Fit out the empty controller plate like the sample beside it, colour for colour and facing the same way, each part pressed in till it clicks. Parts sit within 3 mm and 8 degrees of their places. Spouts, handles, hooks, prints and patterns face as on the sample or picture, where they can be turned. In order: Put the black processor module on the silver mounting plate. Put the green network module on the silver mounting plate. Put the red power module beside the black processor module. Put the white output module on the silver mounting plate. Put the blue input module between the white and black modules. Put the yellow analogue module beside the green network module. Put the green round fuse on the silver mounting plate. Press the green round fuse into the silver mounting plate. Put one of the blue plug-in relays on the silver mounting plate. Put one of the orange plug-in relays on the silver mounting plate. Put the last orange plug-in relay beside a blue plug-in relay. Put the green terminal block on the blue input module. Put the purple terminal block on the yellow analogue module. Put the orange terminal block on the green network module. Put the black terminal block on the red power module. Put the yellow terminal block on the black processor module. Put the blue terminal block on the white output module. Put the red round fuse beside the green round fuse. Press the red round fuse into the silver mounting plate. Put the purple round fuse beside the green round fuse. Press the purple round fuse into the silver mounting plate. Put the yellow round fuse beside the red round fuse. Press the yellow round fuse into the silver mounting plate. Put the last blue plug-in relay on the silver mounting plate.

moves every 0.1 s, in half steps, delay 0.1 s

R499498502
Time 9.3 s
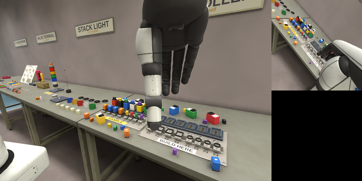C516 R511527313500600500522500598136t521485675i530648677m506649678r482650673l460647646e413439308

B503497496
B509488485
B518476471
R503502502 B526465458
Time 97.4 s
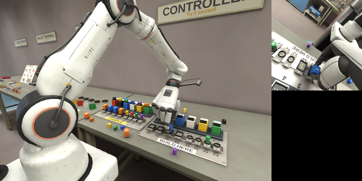C516 R538591389500600501443500418011t521543676i523586677m509564589r485561580l469560572e488471362

Rt502519495i503482494r500501499
R497514497t501507499i501494499r500500499
R497508497t500499500i500501500r500499500
R499502498t500499500r500500501
R499496498t500499500i499502500
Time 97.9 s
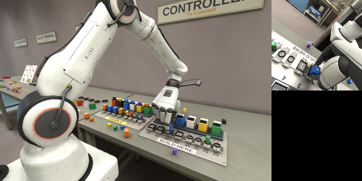C516 R538591389499600500443500418015t521540676i523587677m509564589r486560580l469560572e488471362

Rt500499500i499502500
R498492500t500496500i499507500m500499502r500499502l500499502
R496472501t500492500i499510500m500500503r500497504
R487448503500496500500m500498510r500496506l501497507
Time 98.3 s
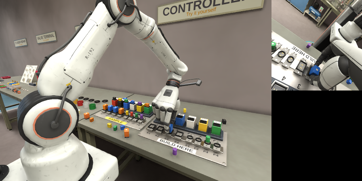C516 R537588389499600500443500418023t521535676i522594677m509564591r486559582l468559574e487470362

R462442513500488500500t500498500i499505500m500500508r500498508l502496506
R433452529500480500500m499500509r500500507l501498507
R410474540498472500500m499501505r500501505l501500505
R401496542498468500500r500500503l501500503
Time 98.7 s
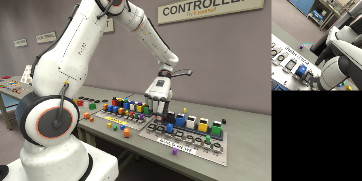C516 R525579394499600500455500411027t521533676i521600678m509563601r486557591l470556582e476464360

R399506544500466500500m500500503r500500502l501500502
R397504545500466500500
R397504545500468502500r500500501l500500501
R399504544501468502500m500499502
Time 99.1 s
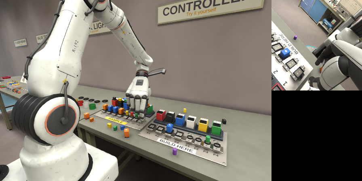C516 R505580403500600499476500403027t521533676i521600678m509562604r486557593l470555584e467461361

R399504544501468502500
R397504543501468502500m500500501
R401504544501468502500
R401504544501466502500
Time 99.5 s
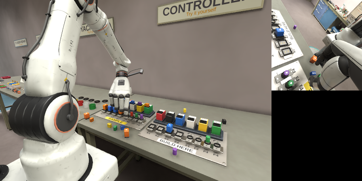C516 R481581414500600499504499400027t521533676i521600678m509562605r486557594l470555584e454460365

R399504546501466502500
R401504544501468502500
R401504546501468502500
R401504544501468502500
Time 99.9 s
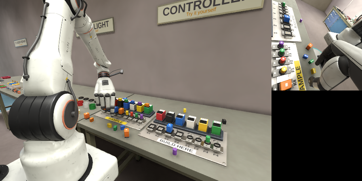C516 R459582425501600499529499404027t521533676i521600678m509562605r486557594l470555584e444462369

R401504544501468502500
R401504544501466502500
R401504546501466502500
R403504545501468502500
